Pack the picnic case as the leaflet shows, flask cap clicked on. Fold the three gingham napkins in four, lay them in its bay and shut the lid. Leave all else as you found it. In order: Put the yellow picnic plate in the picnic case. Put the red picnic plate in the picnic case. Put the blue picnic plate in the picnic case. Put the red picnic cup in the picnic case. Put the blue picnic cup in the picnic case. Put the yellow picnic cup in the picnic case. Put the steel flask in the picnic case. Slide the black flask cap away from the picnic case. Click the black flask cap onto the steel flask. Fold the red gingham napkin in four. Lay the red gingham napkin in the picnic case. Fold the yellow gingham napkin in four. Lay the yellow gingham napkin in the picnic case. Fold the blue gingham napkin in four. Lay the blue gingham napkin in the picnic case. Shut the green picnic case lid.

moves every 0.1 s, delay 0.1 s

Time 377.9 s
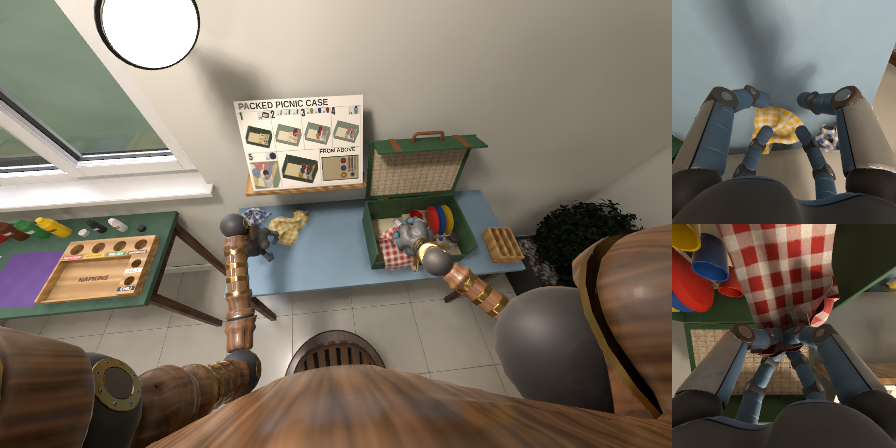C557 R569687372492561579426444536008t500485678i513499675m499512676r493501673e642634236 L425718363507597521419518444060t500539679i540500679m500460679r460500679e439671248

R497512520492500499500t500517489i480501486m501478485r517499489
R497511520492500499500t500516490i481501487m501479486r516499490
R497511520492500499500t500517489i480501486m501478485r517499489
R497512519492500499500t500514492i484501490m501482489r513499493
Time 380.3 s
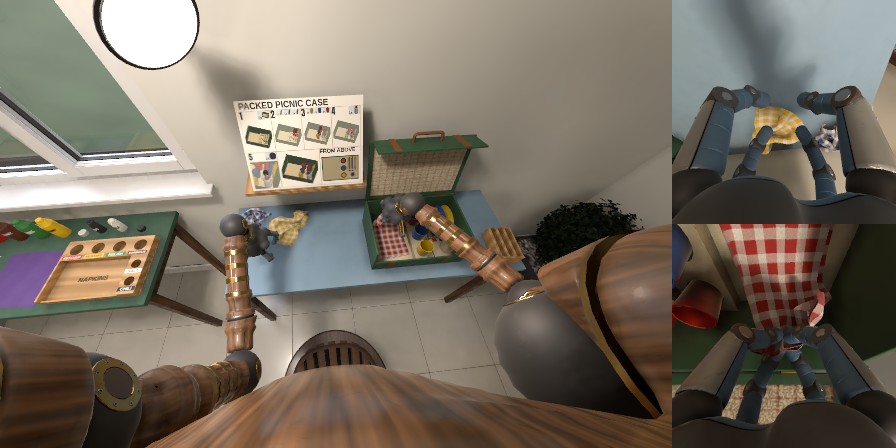C557 R566711405495586550424465554008t500485678i513499676m499513677r493501673e628642284 L425718363507597521419518444060t500539679i540500679m500460679r460500679e439671247

R499499498499500500500
R499500495498500501500
R499501492498499501500
R499501489497499501500
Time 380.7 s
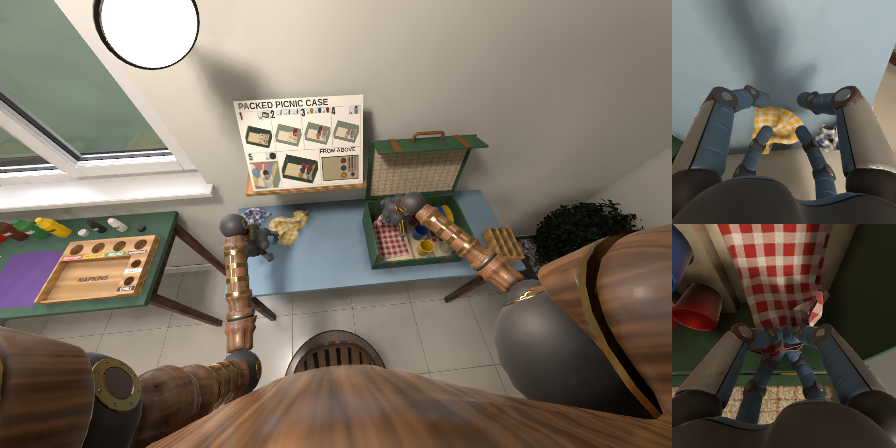C557 R566711404494587548424465555008t500485678i513499676m499513677r493501673e629642284 L425718363507597521419518444060t500539679i540500679m500460679r460500679e439671247

R499502486495499502500
R499503483494499502500
R499504480493499503500
R498505477492499504500
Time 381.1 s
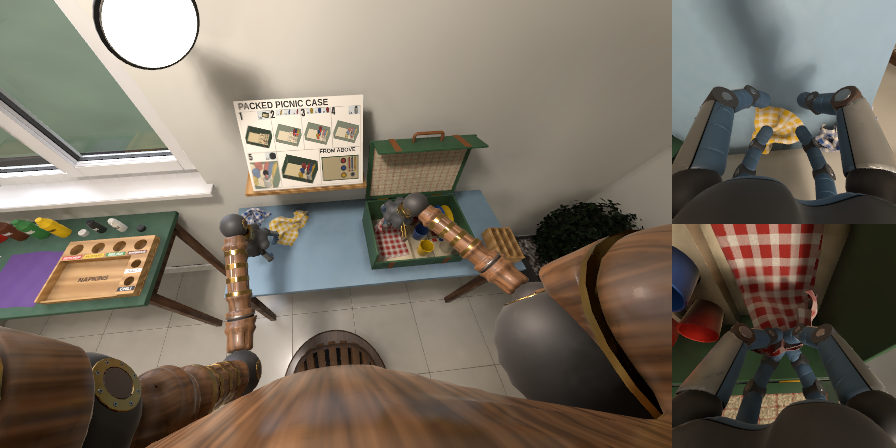C557 R565713397491590542424467556008t500485678i513499676m499513677r493501673e630641282 L425718363507597521419518444060t500539679i540500679m500460679r460500679e439671247

R498505475492499505500t500515491i483501489m501481488r514499492
R498505475492499505500
R498507476492498505500t500518489i479501486m501477484r518499488
R499510476493498504500t500521487i475501483m501473481r521499485
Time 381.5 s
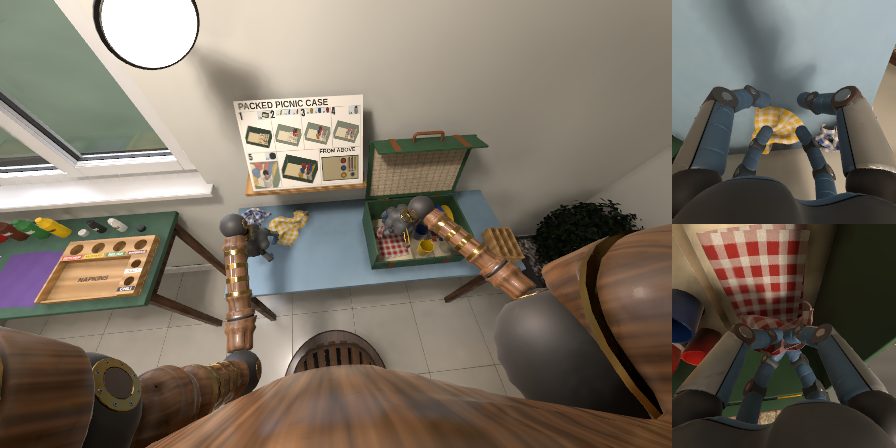C557 R564716387483594531426468558008t500485678i513499676m499513677r493501674e632641278 L425717363507597521419518444060t500539679i540500679m500460679r460500679e439671247

R499511478494499503500t500523484i471501479m501469477r525499481
R499510481495499503500t500518488i478501485m501476483r519499487
R499509483495499503500t500513493i486501491m501483490r512499494
R499507486496499502500
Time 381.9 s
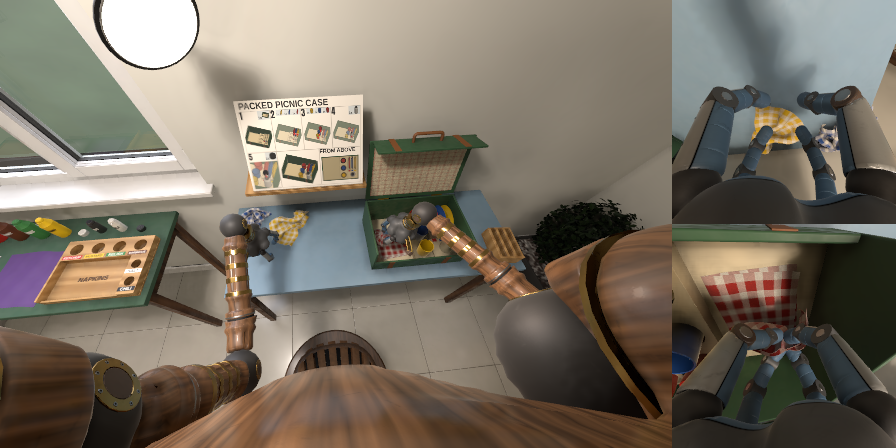C557 R564721377478595522426469560008t500485678i513499676m499512677r493501673e634641274 L425718363507597521419518444060t500539679i540500679m500460679r460500679e439671247

R498505489497499501500i485501491r512499493
R499504492498500501500t500514492
R500502495
hold
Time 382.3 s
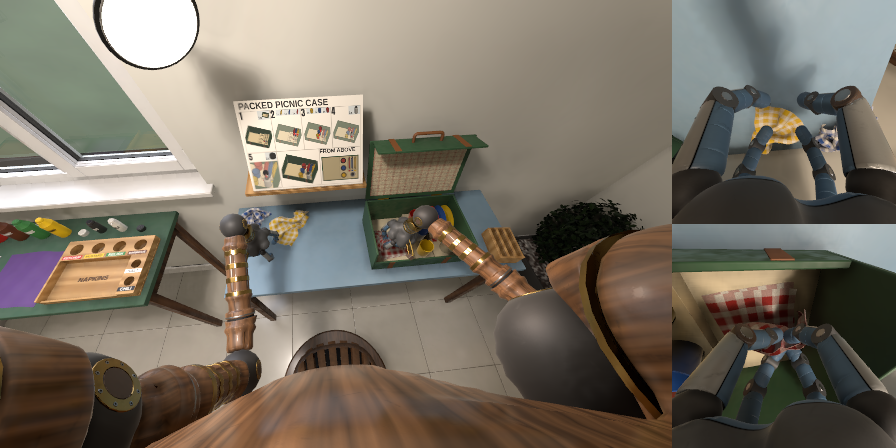C557 R564724373476595519426470560008t500485678i513499676m499513677r493501674e634641272 L425718363507597521419518444060t500539679i540500679m500460679r460500679e439671247

R499499498
R499499499
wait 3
R500501498
R502503498499500499500
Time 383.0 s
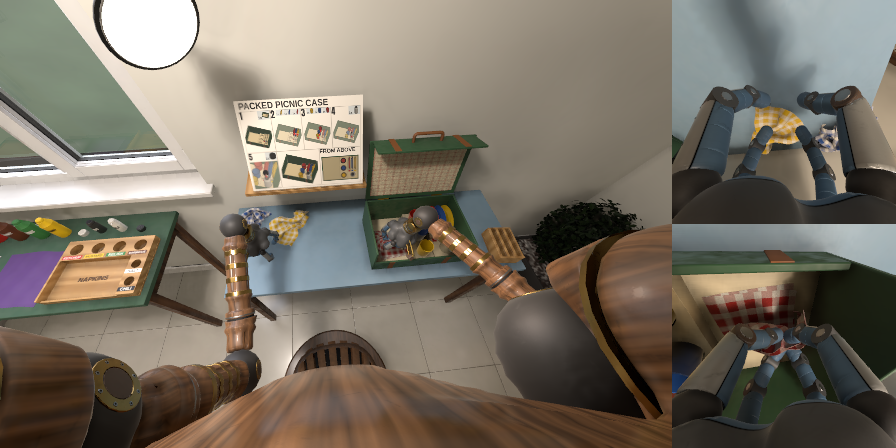C557 R564724373476595518426470561008t500485678i513499676m499513677r493501674e634641271 L425718363507597521419518444060t500539679i540500679m500460679r460500679e439671247

R503505498
R504507497499500499500
R506509496499500498500e501498504
R507510496499500497500
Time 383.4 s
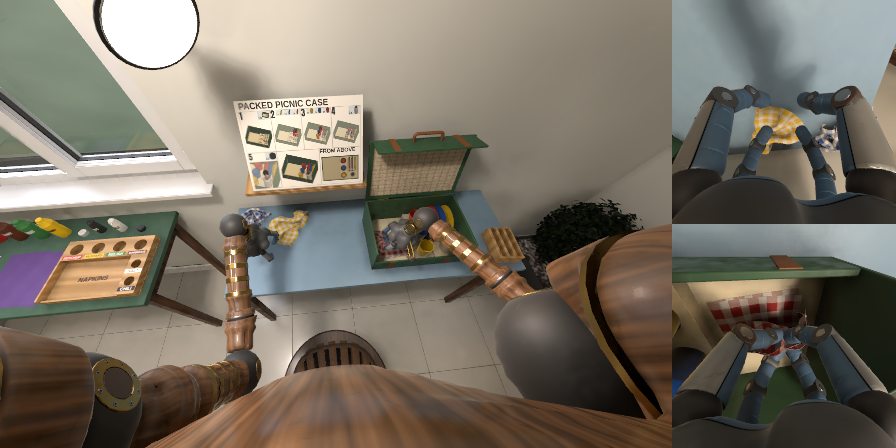C557 R566727372477596517426472561008t500485678i513499676m499513677r493501674e634641272 L425718363507597521419518444060t500539679i540500679m500460679r460500679e439671247

R508510496498500497500
R508509496498500497500
R509508497499500496500
R510508497499500495500
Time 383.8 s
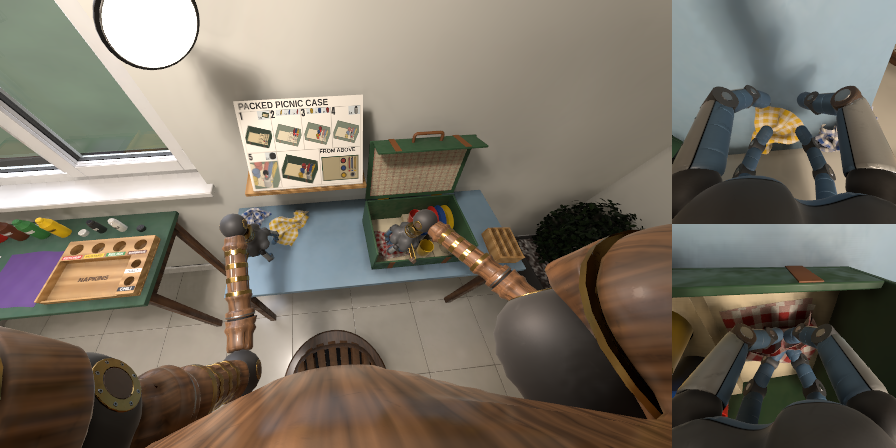C557 R570732371482597514425477562008t500485678i513499676m499513677r493501674e634641273 L425718363507597521419518444060t500539679i540500679m500460679r460500679e439671247

R509506496499500496500
R508505497499500497500
R506503497
R503502498500500498500
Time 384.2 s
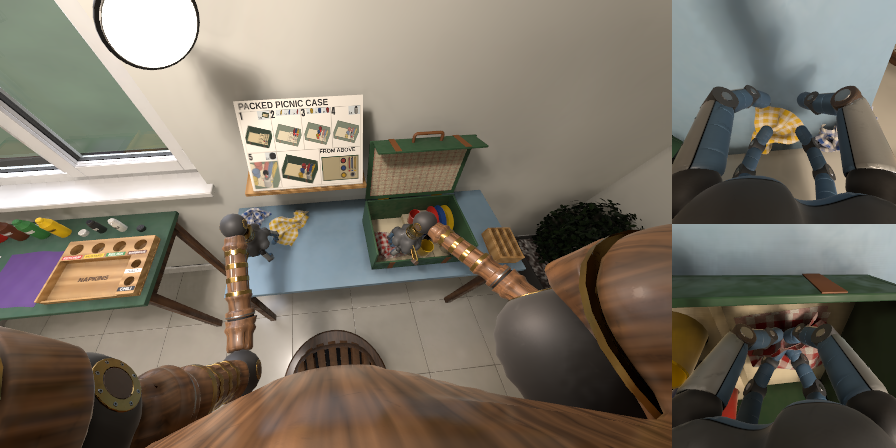C557 R574735370486598513424481562008t500485678i513499676m499513677r493501674e635640273 L425718363507597521419518444060t500539679i540500679m500460679r460500679e439671247

hold
hold
hold
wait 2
Rt500512493i487501492m501484491r510499494
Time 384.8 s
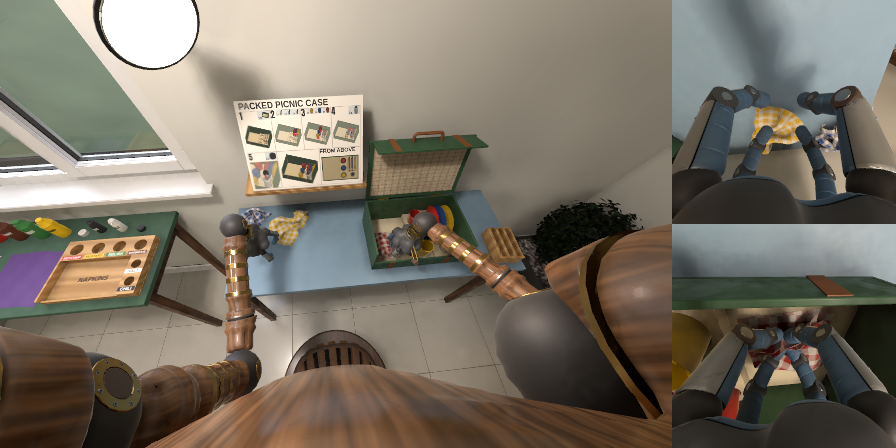C557 R575735370488598513423483562009t500485678i513499676m499513677r492501674e635640273 L425718363507597521419518444060t500539679i540500679m500460679r460500679e439671247

Rt500510494i489501494m501486492r508499496
Ri490501494m500488493r506499496
Rt500505497i496501498m500494497r500499500
Rt500496499i505501501m500505500r489499503
Rt500494500i508501502m501508501r486499504
Rt500493501i509501503m501509501r485499505
Rt500496501m500505502r493499503
Rt500498500i503500501m500503501r497500501
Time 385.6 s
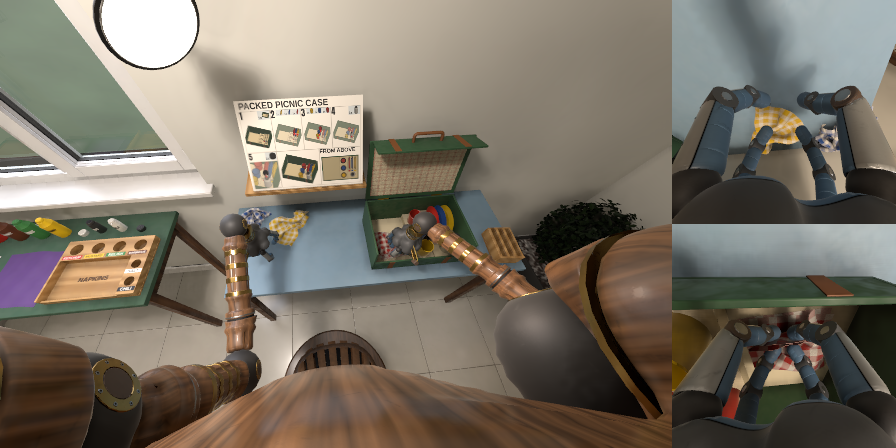C557 R575735370488598513423483562021t500479678i520500678m500520678r480500678e635640273 L425718363507597521419518444060t500539679i540500679m500460679r460500679e439671247

hold
R500498498t500498500i502500500m500502500r499500500
R500496496
R500494495i501500500m500501500r499500500
R499492494
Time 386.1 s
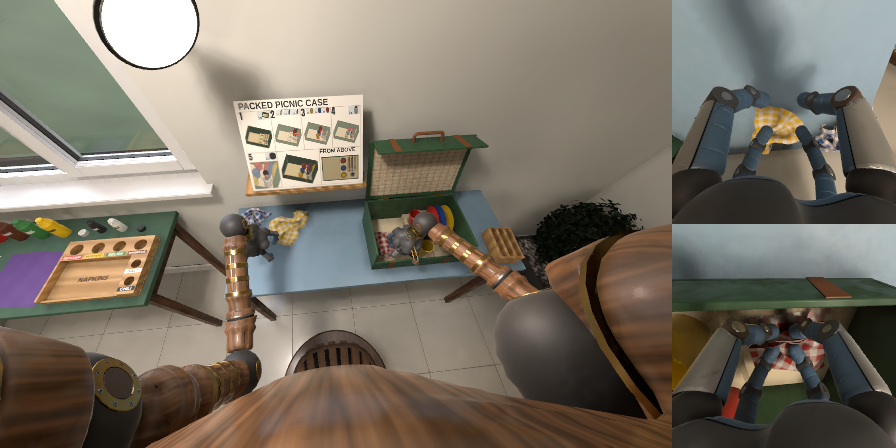C557 R575735369488598513423483562028t500476679i523500679m500523679r477500679e635640273 L425718363507597521419518444060t500539679i540500679m500460679r460500679e439671247

R500489492t500499500i501500500m500501500r499500500
R500486491
R500483491r499500500
R499480492
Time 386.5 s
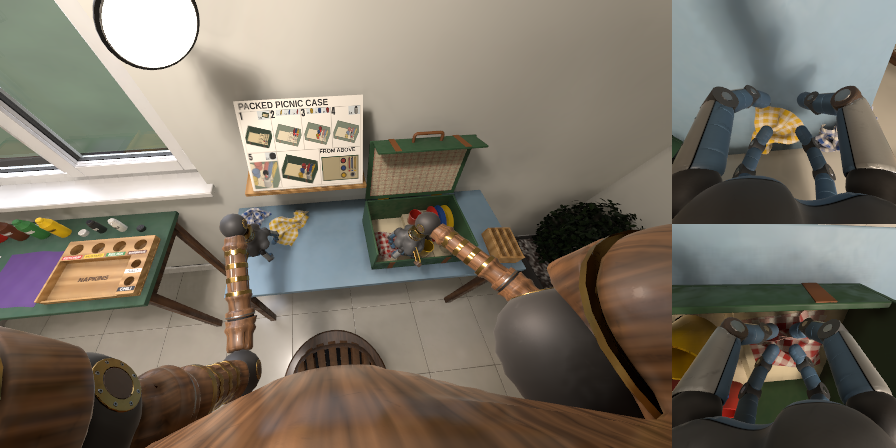C557 R575729366488598513423483562030t500475679i524500679m500524679r476500679e637639270 L425718363507597521419518444060t500539679i540500679m500460679r460500679e439671247

R499478493t500497500i503500500m500503500r496500500
R498478493e507492500
R498478493e507492501
R498478494r499500500e506494501
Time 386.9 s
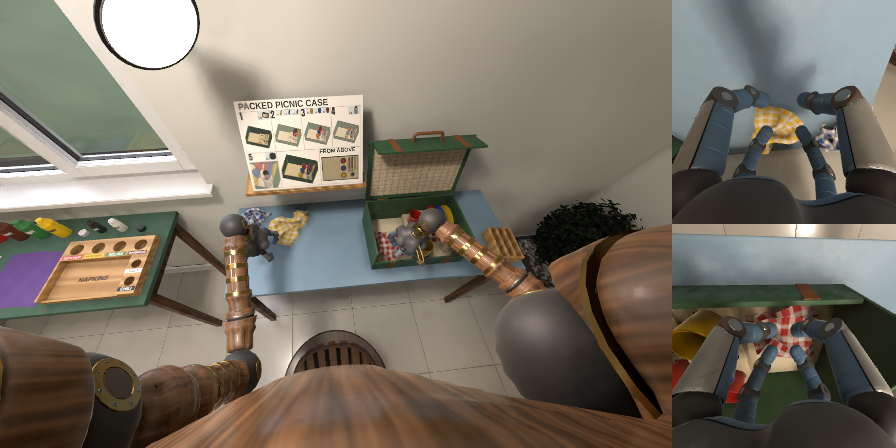C557 R575720363488598513423483562035t500473679i527500679m500527679r473500679e640636268 L425718363507597521419518444060t500539679i540500679m500460679r460500679e439671247

R496479495e504495502
R497481495
R498483496
R498486496
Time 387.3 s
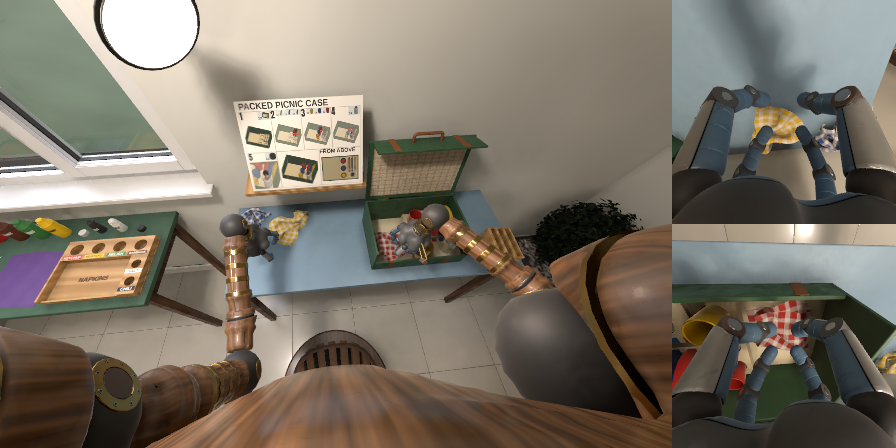C557 R574712361488598513423483562036t500472679i527500679m500527679r472500679e643633267 L425718363507597521419518444060t500539679i540500679m500460679r460500679e439671247

R498489497
R498492498
R498495498
hold
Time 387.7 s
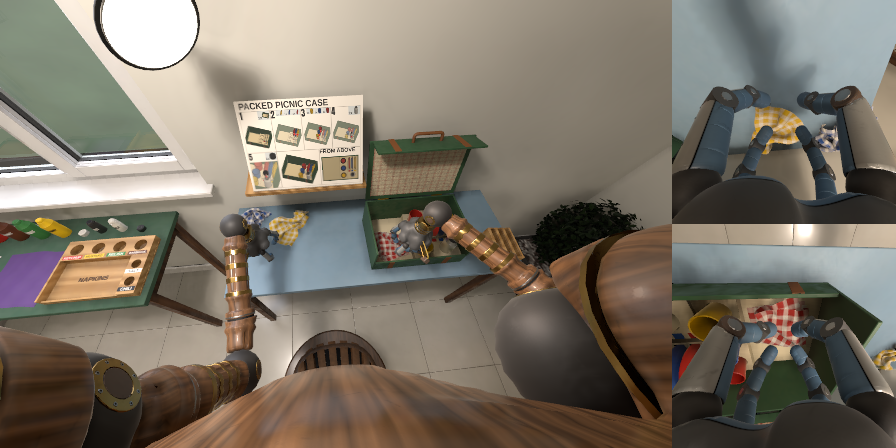C557 R573708360488598513423483562036t500472679i527500679m500527679r472500679e644632267 L425718363507597521419518444060t500539679i540500679m500460679r460500679e439671247

hold
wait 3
R498495498e497504499 L498499499t500494500i496500500m500505500r505500500
R496491496501499500500e494508495 L497499499500502500500
R493486494501497501500e492510492 L495498499501503501500t500494500i496500500m500505500r505500500
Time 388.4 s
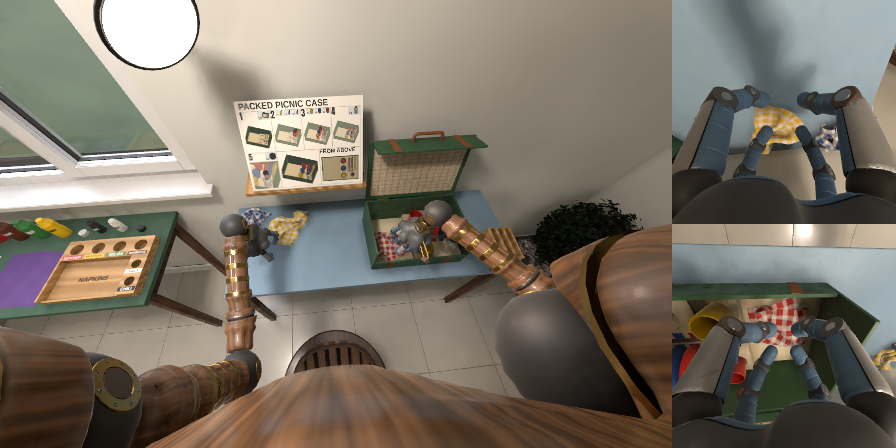C557 R573707360488598513423483562036t500472679i527500679m500527679r472500679e643633267 L425718363507597521419518444058t500538679i539500679m500461679r461500679e439671247

R491482493501496501500e496506495 L494497499501504501500i495500500m500505500r504500500
R488479492502496501500 L493497499500505501500t500497499i497500499m500504499r503500499
R484478492503494501500 L491497499500507501500t500494497i492500497m500509497r509500497
R476480493503492500500 L490497499501508501500t500501500i499500500m500501500r501500500
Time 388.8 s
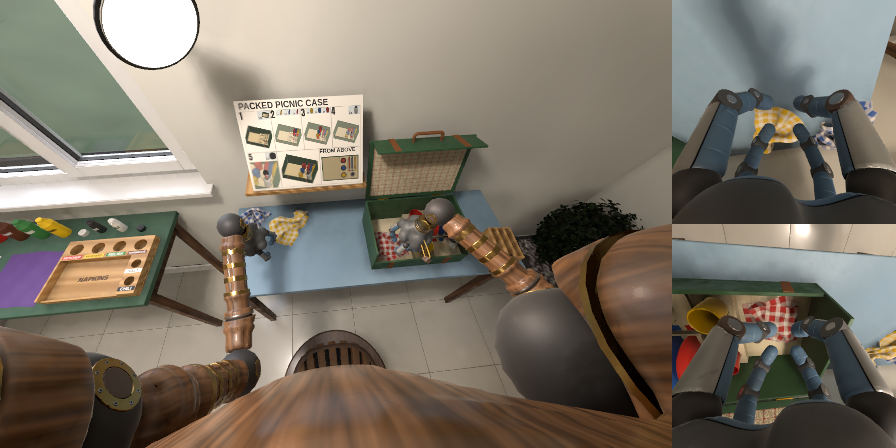C557 R569699358486598515421480557036t500472679i527500679m500527679r472500679e642635264 L423716363507597521416517449045t500532679i534500679m500467679r467500679e438671248

R468484493503490500500 L489496499501508502500t500502501i500500501
R462488494503488500500 L488495499501509502500
R459492496503487499500 L489495499501509502500
R458495497504487499500e479516519 L489496500501509501500
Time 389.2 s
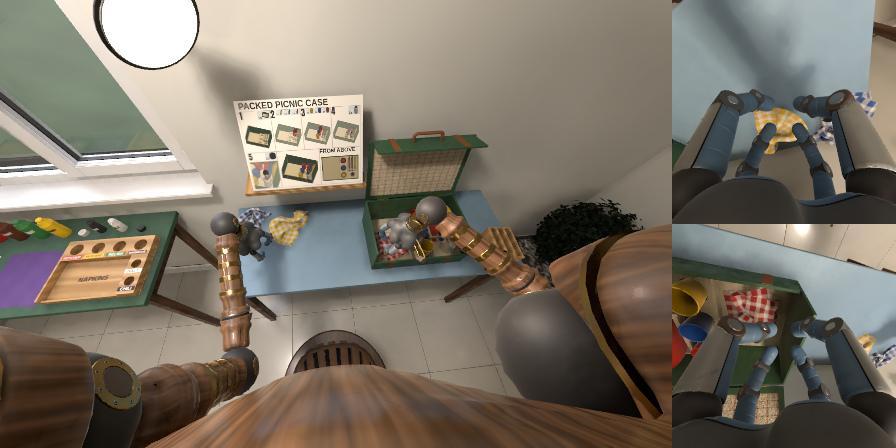C557 R556692355483597517413477544036t500472679i527500679m500527679r472500679e641635270 L418715363507597522409515461043t500532679i532500678m500469679r468500678e437671249

R458496497504487500500e474520515 L489496500501509501500
R458499499503488499500e472519518 L488496499500508502500
R459503501502489498500e464524516 L489495498500508502500
R460508504502489498500e455530510 L489496499501509502500
